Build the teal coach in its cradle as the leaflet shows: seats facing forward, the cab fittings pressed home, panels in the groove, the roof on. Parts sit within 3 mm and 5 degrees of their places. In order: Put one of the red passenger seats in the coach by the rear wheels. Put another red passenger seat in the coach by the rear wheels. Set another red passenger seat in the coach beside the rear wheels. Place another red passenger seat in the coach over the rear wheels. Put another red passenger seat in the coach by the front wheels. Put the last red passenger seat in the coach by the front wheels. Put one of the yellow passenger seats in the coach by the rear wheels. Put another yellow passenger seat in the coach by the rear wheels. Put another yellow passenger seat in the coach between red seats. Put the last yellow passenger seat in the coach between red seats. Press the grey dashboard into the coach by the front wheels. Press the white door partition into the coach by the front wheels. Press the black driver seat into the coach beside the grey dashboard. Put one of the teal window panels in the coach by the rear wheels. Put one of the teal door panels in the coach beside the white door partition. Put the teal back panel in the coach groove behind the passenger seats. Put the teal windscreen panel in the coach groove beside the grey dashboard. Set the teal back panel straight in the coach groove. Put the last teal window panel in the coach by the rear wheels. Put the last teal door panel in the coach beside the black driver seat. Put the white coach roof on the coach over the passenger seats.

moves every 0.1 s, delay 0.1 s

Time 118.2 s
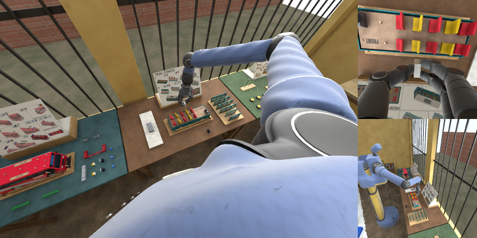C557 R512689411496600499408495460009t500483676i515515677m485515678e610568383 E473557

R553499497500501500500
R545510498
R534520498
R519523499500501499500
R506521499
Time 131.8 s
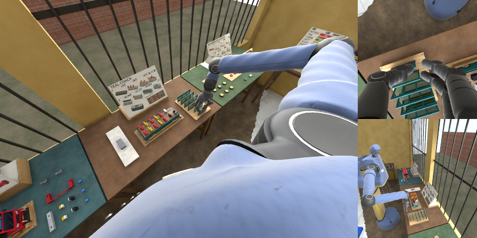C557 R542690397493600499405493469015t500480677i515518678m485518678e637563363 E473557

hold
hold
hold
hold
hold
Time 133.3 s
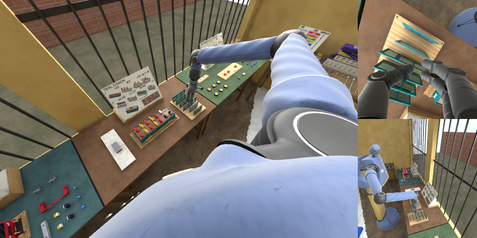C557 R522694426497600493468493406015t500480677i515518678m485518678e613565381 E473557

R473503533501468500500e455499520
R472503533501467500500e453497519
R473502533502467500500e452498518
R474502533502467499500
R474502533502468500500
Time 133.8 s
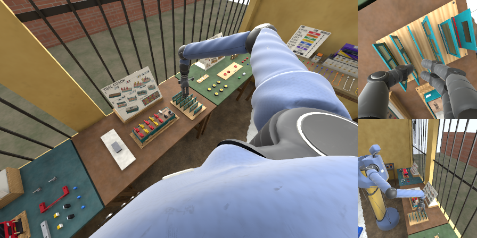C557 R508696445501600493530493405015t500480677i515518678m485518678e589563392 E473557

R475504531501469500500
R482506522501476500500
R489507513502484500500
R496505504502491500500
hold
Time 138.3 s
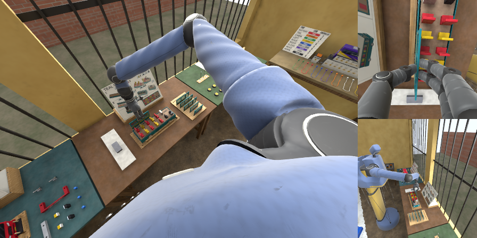C557 R422687374503600496568494427000t500489676i515510678m485511678e516556396 E473557

hold
R500504497499500499500
R501508496
R501507497499500499500
R500504498
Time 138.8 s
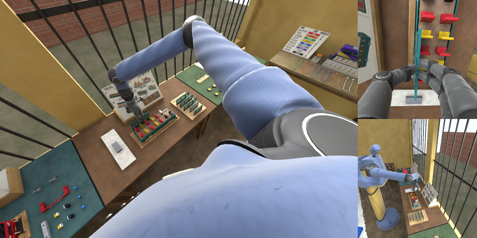C557 R422689374504600494568493427000t500489676i515510678m485511678e515558396 E473557

R500504499
R500505499
R500503499
hold
hold
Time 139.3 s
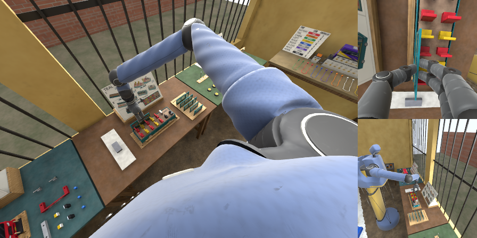C557 R422692374505600494568492427000t500489676i515511678m485511678e515560396 E473557

R499504498t500508497i500493497m500494498
R499509498t500503499i500498499m500498499
R500506499t500499500i500501500m500501500
Rt500498500i500502500m500502500
Rt500497500i500503500m500503500
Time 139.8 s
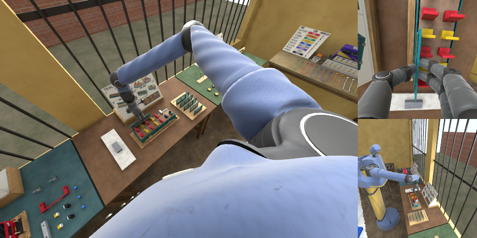C557 R422694374505600494568492427002t500488676i515512678m485512678e514562396 E473557

Rt500496500i500504500m500504500
Rt500495500i500504500m500504500
Ri500503500m500503500
Ri500502500
Rt500499500m500501500
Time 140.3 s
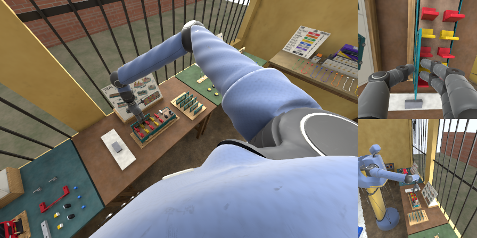C557 R422694374505600494568493427012t500482676i515517678m485517678e514562396 E473557

R500497499t500499500i500501500m500501500e499497500
R501485500
R505473503
R519474516
R535483529
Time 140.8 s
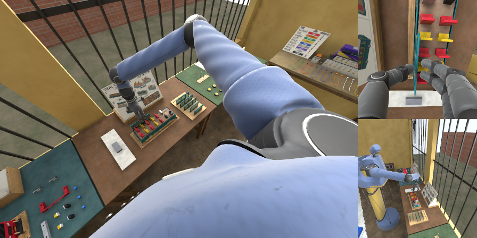C557 R425687376504600494568493427014t500481676i515518678m485518678e517557396 E473557

R544492538
R545498540e541492506
R545502540
R544503539
R544506539501500500500
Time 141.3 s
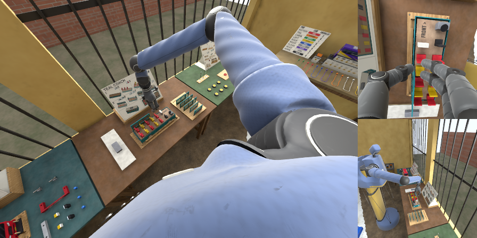C557 R449686397504600494568493427014t500481676i515518678m485518678e539551399 E473557

R544507539
R545508538e532499499
R546509540501499499500
R544509540501499500500
R544510539
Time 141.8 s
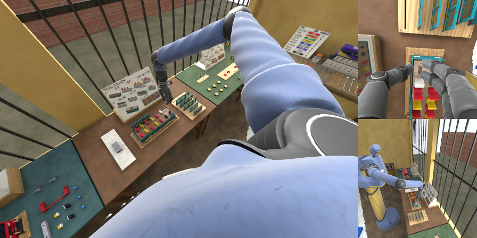C557 R474691420504600495569493428014t500481676i515518678m485518678e559551399 E473557

R545509539
R545508539e521503496
R544508538e515503498
R542508537
R532511528
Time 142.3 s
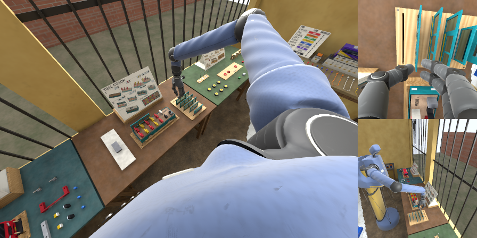C557 R499697442504600494569493428014t500481676i515518678m485518678e573553397 E473557

R520512517502499500500
R509506507
R503501501
hold
R499498498
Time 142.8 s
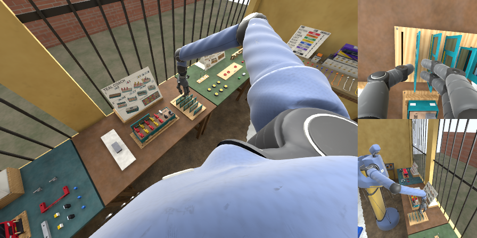C557 R507701449504600496570494428014t500481676i515518678m485518678e576556396 E473557

hold
hold
R499505498500501500500t500505500i500495500m500495500
R499512498
R499514498t500505500i500495500
R500512498t500505500i500495500m500495500
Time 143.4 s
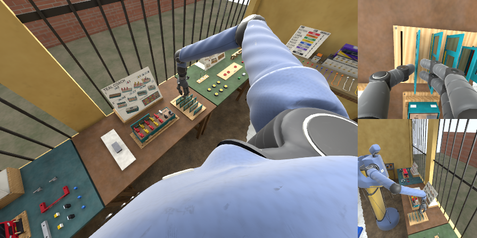C557 R506704449504600496569494428008t500484676i515515678m485514678e575558396 E473557

R500507498t500505500i500495500m500495500
Rt500502500i500494500m500495500
Rt500502499i500497499m500498499
R500496499t500507496i500495497m500496497
R500486499t500512494i500492495m500493496
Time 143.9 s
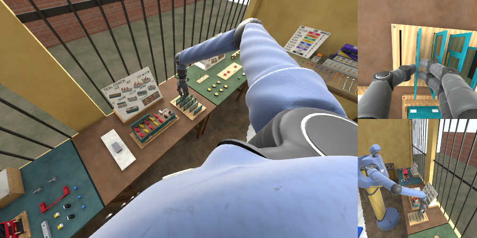C557 R506708449504600496569494428001t500487677i515510679m485510679e574560396 E473557

R500473499
R500463498m500492497e505481501
R499458497e505478501
R495455495
R490457490
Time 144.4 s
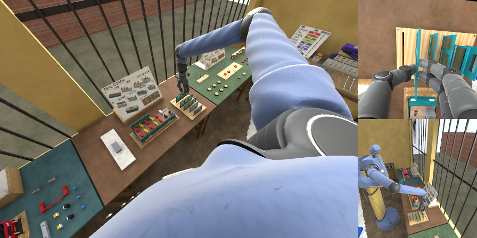C557 R506693449504600496569495428000t500489676i515510678m485510678e579550395 E473557

R478468480
R465477470
R458484464e477493505
R456486462499501500500
R456487461
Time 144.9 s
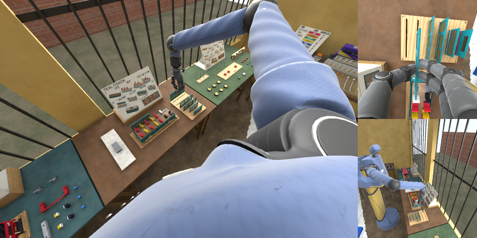C557 R492678437504600496569495428000t500489676i515510678m485510678e576543396 E473557

R459488461
R457486462
R457488463e469497503
R457489463e467497503
R459491464e470501503
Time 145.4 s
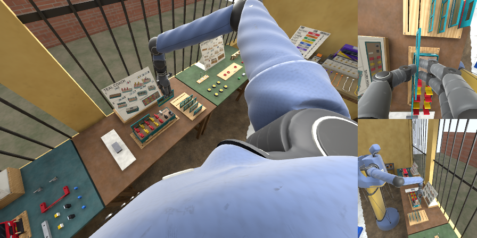C557 R468671417503600496568495427000t500489676i515510678m485510678e561540398 E473557

R468505472e472508502
R480524481e479518502
R491530491e487524501
R497530497e493520502
R501530499
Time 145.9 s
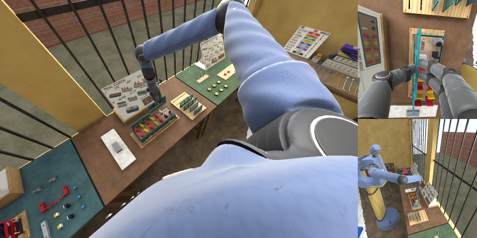C557 R454678405504600495568494427000t500489676i515510678m485510678e549546400 E473557

R500523499
R499511498
R499502498
hold
hold
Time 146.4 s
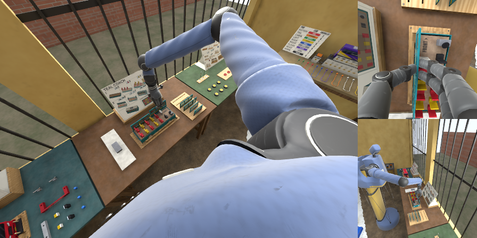C557 R454689404504600495568494427000t500489676i515510678m485510678e546552400 E473557

R499499497500501500500
R497501494
R497502495500501499500
R499502497
R500504498
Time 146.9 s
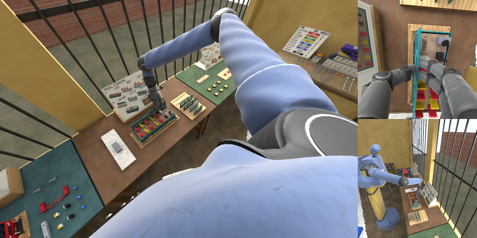C557 R453690403504600495567494426000t500489676i515510678m485510678e545553400 E473557

R500505499
R500503499
hold
hold
hold
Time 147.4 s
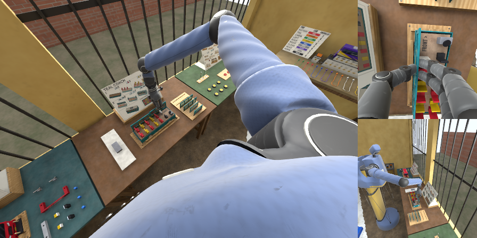C557 R454692403504600495567493426000t500489676i515510678m485510678e545554400 E473557

R500504498t500505498i500496499m500496499
R500509499t500499500i500499500m500499500
R499507499t500498500i500501500m500501500
Rt500498500i500503500m500503500
Rt500497500i500504500m500504500
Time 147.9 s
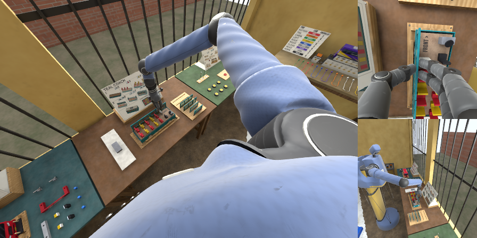C557 R453695403504600495567493426002t500486676i515511678m485512678e544556399 E473557

Rt500496500i500505500m500505500
Rt500496500i500504500
Ri500503500
R500496499t500498500i500502500m500502500
R501485499500501500500
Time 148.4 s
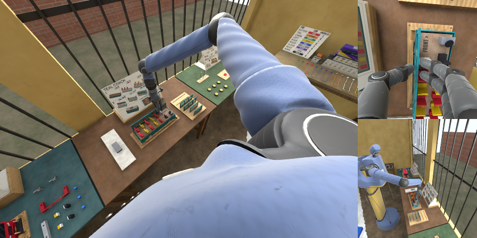C557 R453695403504600495567493426013t500482676i515517678m485517678e544556400 E473557

R505474499500505500500
R515475500500517500500e523491500
R526482501500529500500
R532491502500534500500
R534498503499534500500
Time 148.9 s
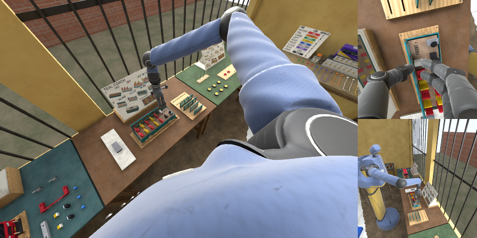C557 R462684404502600494541494409014t500481676i515518678m485518678e555552400 E473557

R535502503499535500500e542508494
R535502502500535500500
R534503502500534500500
R534505501500534500500
R534504503500534500500
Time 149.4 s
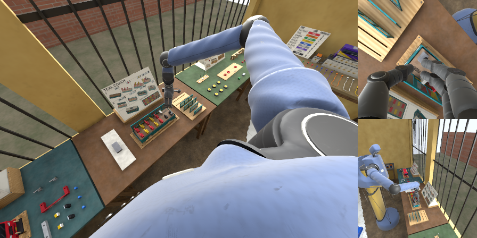C557 R481687406498600493475493403014t500481676i515518678m485518678e579557396 E473557

R534505503500535500500e538507488
R535506502500535500500e537507487
R535506502500534500500e536507486
R534505502500534500500
R535506503500535500500
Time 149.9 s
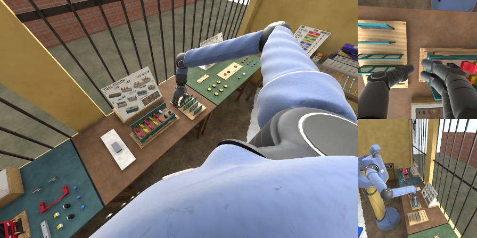C557 R498689408494600496425493435014t500481676i515518678m485518678e599560389 E473557

R534506502500535500500
R534506502500535500500
R534506502500534499500e528504484
R534505502500534499500e525501485
R534506502500535500500e527501483
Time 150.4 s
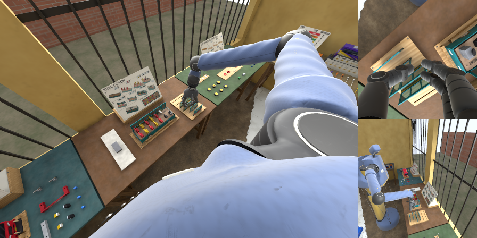C557 R520694411494600500400494503014t500481676i515518678m485518678e617564379 E473557

R534506503500535500500
R534506503500534500500
R531507502501532500500
R524509501501526500500
R513508500500518500500
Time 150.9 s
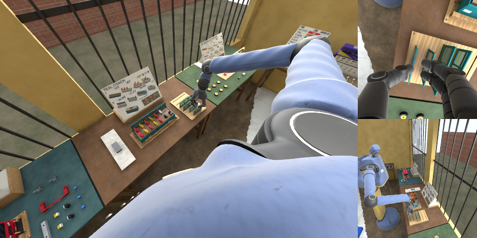C557 R538699413495600504422493563014t500481676i515518678m485518678e630565370 E473557

R505505500500510500500
hold
hold
hold
R500505499t500503500i500496500m500496500
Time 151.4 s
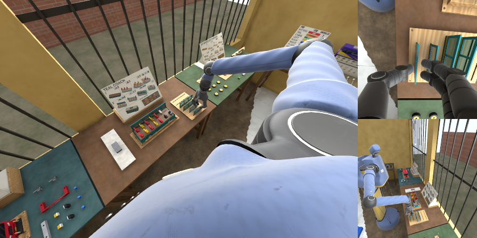C557 R540701413495600505431493572014t500481676i515518678m485518678e632567368 E473557

R500512500500501499500t500504500i500495500m500495500
R500514500t500504500i500495500m500495500e495503504
R500512501t500504500i500495500m500495500
R500506500t500504500i500495500m500495500
Rt500504500i500495500m500495500
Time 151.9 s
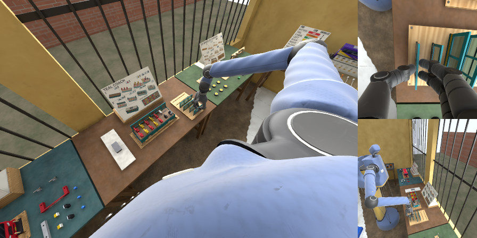C557 R541708414496600504431494573003t500486676i515512678m485512678e630568370 E473557

Rt500501499i500499499m500499499
R499496498t500505498i500496498m500496498
R499485498t500510495i500493496m500493496
R499471499t500511495i500492496m500492496
R500461499i500491497m500492497
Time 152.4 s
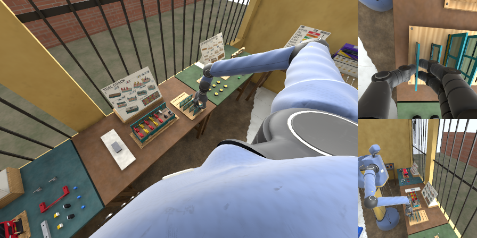C557 R540705414496600505431494573000t500488676i515510678m485510678e630568370 E473557

R499457498i500492497
R496454497500497500500e506483497
R491457494499494500500
R475466487499489500500
R459478478500485499500
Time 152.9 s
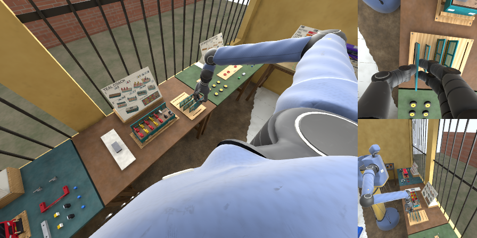C557 R537681412495600505427493568000t500488676i515509678m485510678e635559367 E473557

R450486473500484499500
R448491471499483499500e466501524
R447493470499483500500e463501524
R447492470500483500500e460500524
R448492470500483500500e458501523
